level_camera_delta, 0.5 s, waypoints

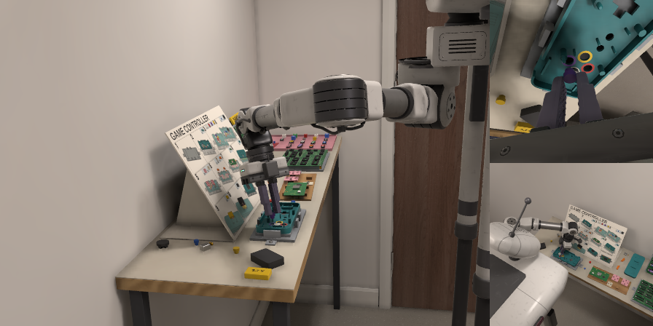R 43 425 1174, 16 94 -30, 88 0 47, 14. Base. Camera 483, -1 25 97, 100 6 0

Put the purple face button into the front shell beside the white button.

R500520500500500500498 B499500500
